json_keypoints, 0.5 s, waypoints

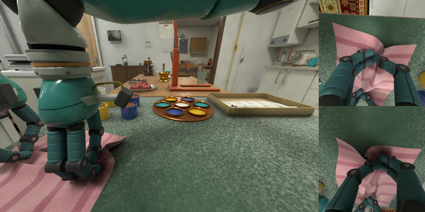R 340 121 16, 1 0 -100, -100 -5 -1, 0, tips 0 13 137, 12 21 145, -12 23 145. L 350 270 18, -1 -1 -100, 100 -1 -1, 0, tips 0 10 142, 12 -3 144, -12 -2 144. Base. Head 0 22. Camera 190 0 179, 93 0 -37, 0 -100 0
{"right": {"points": [339.0, 121.3, 136.3, 350.1, 122.0, 16.4, 330.2, 120.9, 16.2], "thumb": [0.0, 13.4, 136.6], "index": [11.5, 21.0, 145.4], "middle": [-11.5, 22.9, 145.2]}, "left": {"points": [350.5, 271.7, 137.5, 359.5, 269.9, 17.5, 339.5, 270.1, 17.6], "thumb": [0.0, 9.7, 141.6], "index": [11.5, -3.0, 144.1], "middle": [-11.5, -1.9, 143.5]}, "base": [0.0, 0.0, 0.000], "head": [-0.002, 0.385]}

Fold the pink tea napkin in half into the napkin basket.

{"right": {"points": [348.6, 119.7, 165.5, 359.8, 119.9, 45.6, 339.8, 119.6, 45.4], "thumb": [0.0, 26.5, 126.2], "index": [11.5, 0.3, 137.1], "middle": [-11.5, 3.2, 137.9]}, "left": {"points": [353.2, 271.7, 165.8, 362.2, 270.1, 45.8, 342.2, 270.2, 45.9], "thumb": [0.0, -13.9, 129.6], "index": [11.5, 18.0, 133.6], "middle": [-11.5, 17.4, 133.2]}, "head": [0.000, 0.383]}
